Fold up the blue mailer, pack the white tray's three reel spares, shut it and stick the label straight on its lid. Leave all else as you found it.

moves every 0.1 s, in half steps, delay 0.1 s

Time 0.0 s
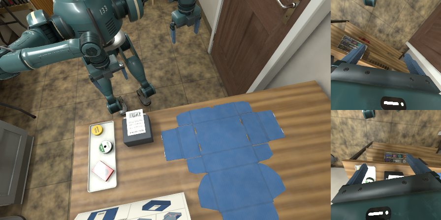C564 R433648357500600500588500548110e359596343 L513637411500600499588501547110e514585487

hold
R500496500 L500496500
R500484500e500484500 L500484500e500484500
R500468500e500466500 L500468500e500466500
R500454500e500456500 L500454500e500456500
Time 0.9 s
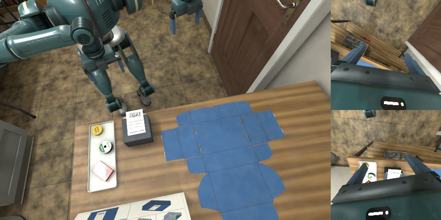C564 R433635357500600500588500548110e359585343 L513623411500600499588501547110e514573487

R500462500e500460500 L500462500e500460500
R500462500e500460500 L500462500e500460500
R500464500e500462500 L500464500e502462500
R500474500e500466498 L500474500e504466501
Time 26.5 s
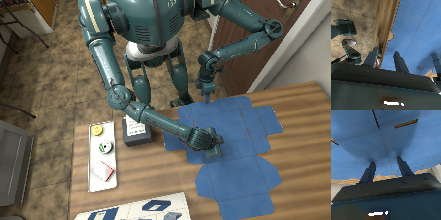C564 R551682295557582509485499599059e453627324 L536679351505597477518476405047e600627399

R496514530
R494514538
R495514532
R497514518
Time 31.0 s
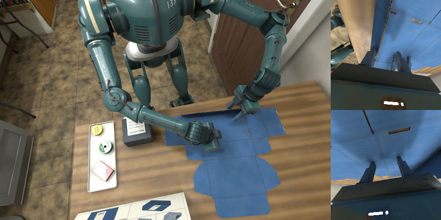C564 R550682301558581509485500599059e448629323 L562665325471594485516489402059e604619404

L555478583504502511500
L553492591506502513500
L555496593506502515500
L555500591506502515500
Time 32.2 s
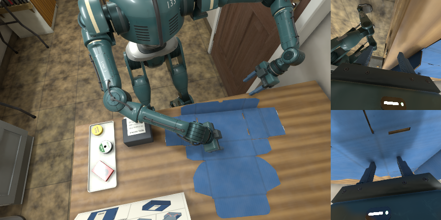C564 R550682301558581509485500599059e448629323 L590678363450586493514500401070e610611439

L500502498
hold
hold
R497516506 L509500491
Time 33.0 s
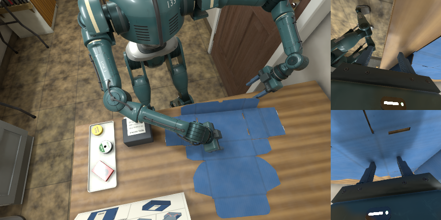C564 R550682301558581509485500599059e448628323 L594679358450586493514500401070e610613435

L507500454500510500509
L502502446500508498500
L498502443500504498513
L488500446501500492500
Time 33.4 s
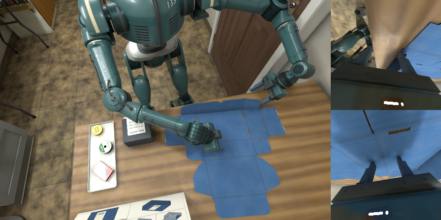C564 R550682301558581509485500599059e448629323 L595679348450587496508500400078e609617425

L479498448501500482500
L466496457502500474500
L457494465503500468497
L455492479503500466500e498488473
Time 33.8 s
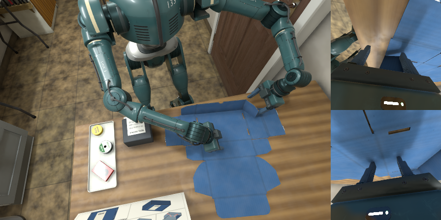C564 R550682301558581509485500599059e448629323 L589678338464593497509500400083e607619415

L455492491502500470485e499486480
L458492496501500478500
L460494498500502484481
L463496503501502492500
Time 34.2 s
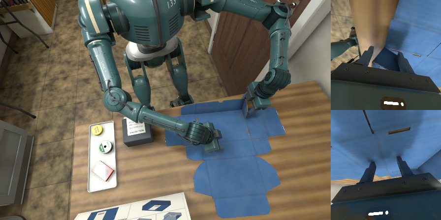C564 R550682301558581509485500599059e448629323 L579676336484599498509500400062e607617410

L469496506500500498480
L477498507
L483500506502500502490
L489502504502500502486
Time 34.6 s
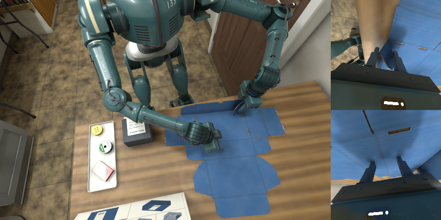C564 R550682301558581509485500599059e448629323 L573676337487599498509500400034e606617409

L495502503500500500490
L500500500500500500490
L501500496500500500490
L501502492500500500492
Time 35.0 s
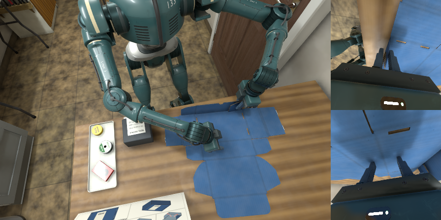C564 R550682301558581509485500599059e448629323 L572676338486599498509500400014e606617409

L501502492502500500493
L502502498502502500500
hold
hold
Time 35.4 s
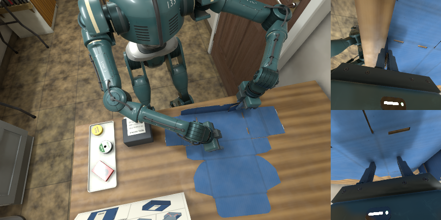C564 R550682301558581509485500599060e448629323 L572676337486599498509500400008e606617408

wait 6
L502500498502502500509
hold
R498514502 L503500496500502500521
L507502491
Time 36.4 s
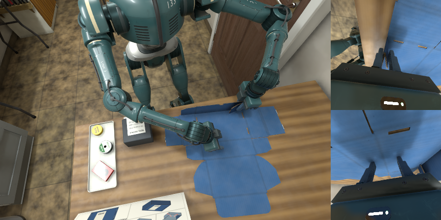C564 R550682301558581509485500599060e448629323 L573676337487599499508500400021e606617408

L514502486500500502522
L527500484
R497510504 L541500486500500500516
R493490505 L553502494
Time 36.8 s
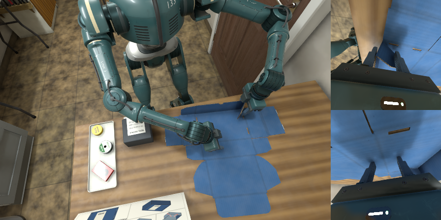C564 R550682301558581509485500599059e448629323 L577676334486599499508500400052e606617407

R487462508 L563502497
R482426512e467462477 L555510482
R475410517500500500510e461452474 L542518462
R467418532500500502500 L522526459
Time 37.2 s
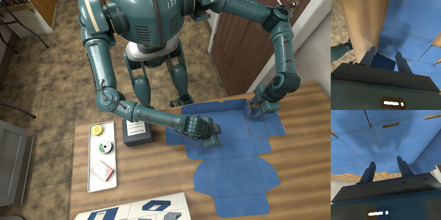C564 R547671303557582509485500599060e444625320 L589677331486599499508500400058e606617407

R458434552499502504500 L509528469
R451462572499502506500 L502526484
R447488585501502506500 L501520494
R446500589501502508500 L498512498
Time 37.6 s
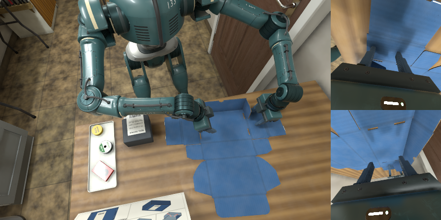C564 R536659316555584507486501599070e432617316 L591683325486599499508500400057e603620400

R446502589501502510500e464490497
R446502589501502510500e472490498
R446500591501502508500e478490499
R446502591501502508500
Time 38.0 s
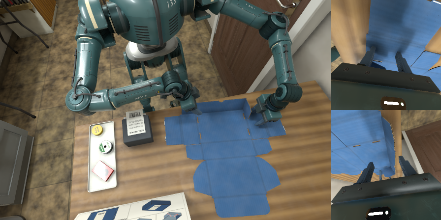C564 R524659336549587505488500599070e424616316 L591683325486599498509499400057e603620400

R449506587501502508500
R451528574501504510500
R455556556501502508500
R467576530499500506500
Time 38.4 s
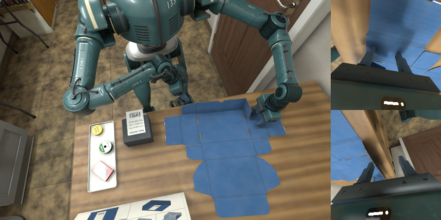C564 R512663353544590504491500600070e421616316 L591683325486599498509499400057e603620400

R479584505
R488566486
R495540477
R498518484
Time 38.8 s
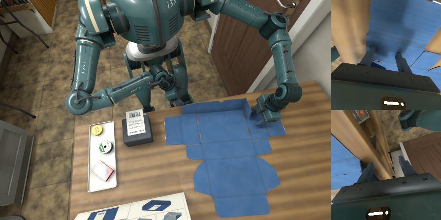C564 R508678353543590503491501600070e417625319 L591683325486599498509499400057e603620400

hold
hold
hold
R505500481500502500504 L500512500
R510500461502502500509 L500516500
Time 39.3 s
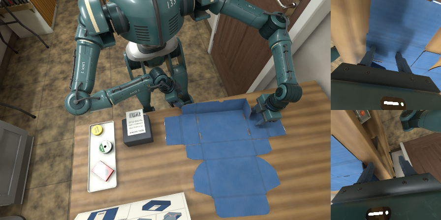C564 R508679352543590503491500600070e416626319 L591683325486599498509499400057e603620400

R512500449502502500500
R512502445500502500504e499482496
R520500446e509486495
R531498452500500502500e525490494
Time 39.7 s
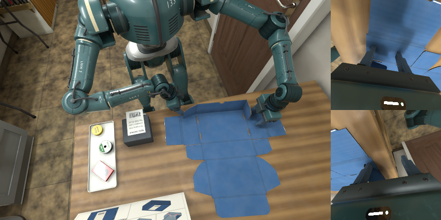C564 R510679342543590503493500600082e415623318 L591683325486599498509499400057e603620400

R542496462500500514500
R549492471498500526497
R551492485497500532500
R549492497498500530486
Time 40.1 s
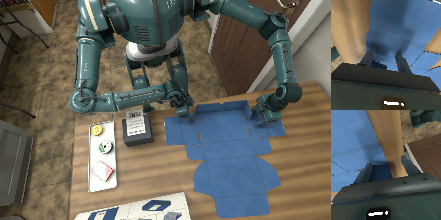C564 R519678334533594503492500600079e427619317 L591683325486599498509499400057e603620400

R546492503498500524500
R542492504498500516481
R535494507
R531498509500500502481
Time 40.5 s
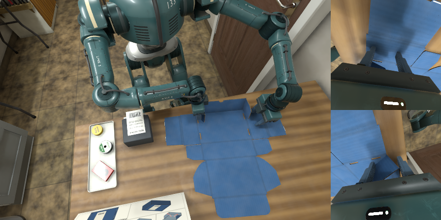C564 R529676334515599501492500600056e447615319 L591683325486599498509499400057e603620400

R523500507 L498516500
R517500509500500500480
R511500506
R506502503500500498490
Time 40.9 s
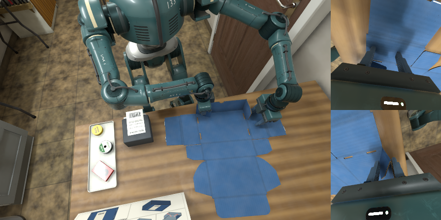C564 R534676337514599501493500600029e452615321 L591683324486599498509499400057e603620400

R502502498500500498490
R501502494500500500490
R501502494502500500493
R501502496502498500495
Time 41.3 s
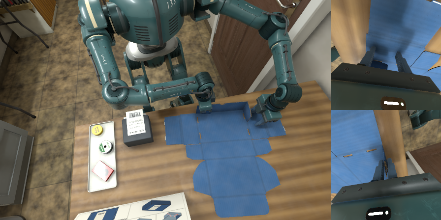C564 R534676336514599500493501600009e452615321 L591683324486599498508499400057e603620400

hold
hold
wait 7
R500502498502498500510
hold
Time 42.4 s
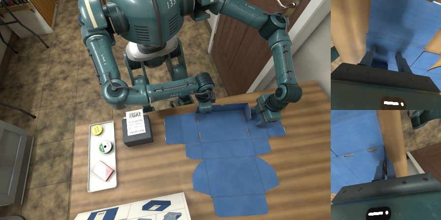C564 R534676336514599500493501600008e452615321 L591683324486599498508499400057e603620400

R501500496502498500521
R496500489
R488502482500500500521
R477502480
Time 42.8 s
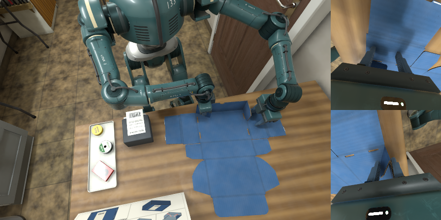C564 R534676335514599501492500600032e452615321 L591683324486599498508499400057e603620400

R464502481500500500516e464490487 L500512500
R449502487 L502498498
R439500489500500500487 L507480495502500500487
R445498486500508500500 L509474491500496500500
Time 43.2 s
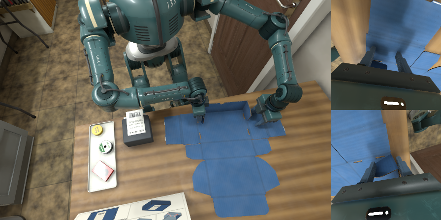C564 R526676331515599501492500600057e443614318 L592683324486599499509500400058e603620400

R459498478500518500500 L512478488500488500500
R467500465502534498500 L515486480500472502500e498486488
R470500453503548496500 L518486472499454504500e496490485
R480502444501560494500 L517486464499442504500e491498478
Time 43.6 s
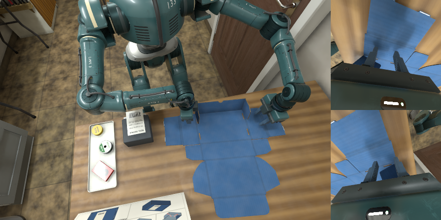C564 R516676326515599499507500600044e432614316 L594678321485599497520500402044e602618398

R491504438501566494500 L515492456501436506500e484502471
R497504435503570494500 L513498449499430506500e483502467
R499504435501572494500 L512502447499426506500e481502467
R499504437501572494500 L510502447499426506500
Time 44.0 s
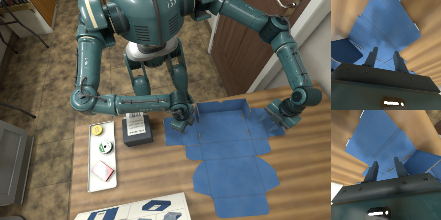C564 R513676312518598493554496584044e428615316 L598676312483598490564503423044e599618392

R501502437501570492500 L508504449499428504500
R501504439501568494500 L507506453499430504500
R500506445501564494500 L508506457499434506500
R500508456501558494500 L507510467499440506500
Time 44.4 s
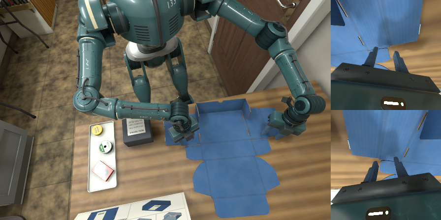C564 R513677298516598485590492543044e430617316 L600677300486598482595507469044e594618384

R499514464499548496500e514504502 L503514476499450504500
R499518480498528498500 L502518488500470502500
R499520494500510500500 L501520496500488500500
R500518500500502500500 L500516500
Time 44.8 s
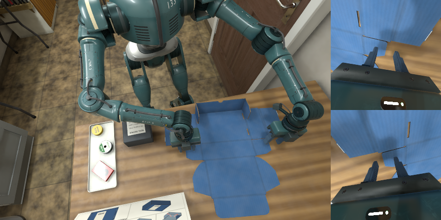C564 R513680290513597480599489510044e432619317 L601680295490597478599511505044e590620380

R502512500 L500512500
R500510500 L500510500500500500500
R500510500 L500508500
L500506500
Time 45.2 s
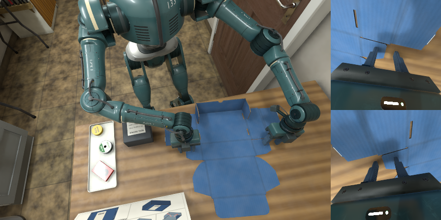C564 R514683290513597480599489509044e433620317 L601683295490597479599511506044e590621380

hold
hold
R516504500 L478506501
R530504500 L460504500e508500513
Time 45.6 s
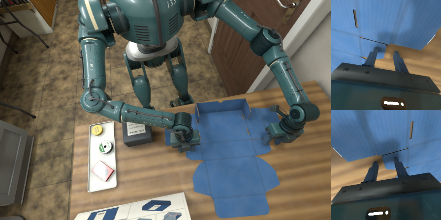C564 R514683290512597480599489509044e433620317 L600683295491597478599511506045e589621379

R534504501500498498500 L460506500500500502500
R528504502 L472504500
R518502501 L482504499
R516500500 L484502498
